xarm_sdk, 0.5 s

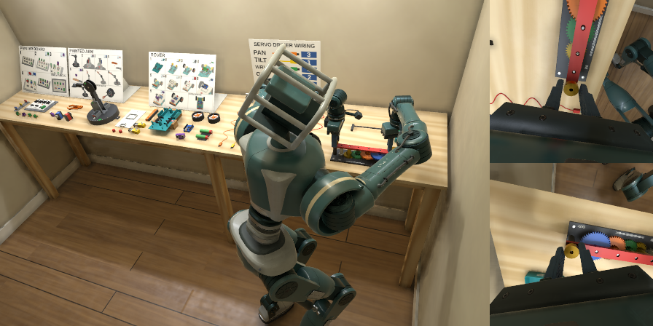R 544 43 79, 0 0 -100, -91 43 0, 28. L 391 217 78, 0 0 -100, -78 -62 0, 30. Base. Camera -378 -743 1067, 26 71 -66, 88 -45 -14
right.set_servo_cartesian([544.1, 43.0, 79.2, 179.9, -0.2, -115.2])
right.set_gripper_position(214)
left.set_servo_cartesian([391.5, 217.1, 78.0, -179.9, 0.0, -51.4])
left.set_gripper_position(235)
base.move(0.0, 0.0, 0.0)

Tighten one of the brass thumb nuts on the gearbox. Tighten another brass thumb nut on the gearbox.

right.set_servo_cartesian([543.7, 42.8, 78.3, 179.7, -0.4, -79.2])
right.set_gripper_position(256)
left.set_servo_cartesian([391.5, 217.2, 76.9, -179.9, 0.0, -15.9])
left.set_gripper_position(256)
base.move(-0.1, 0.0, 0.0)
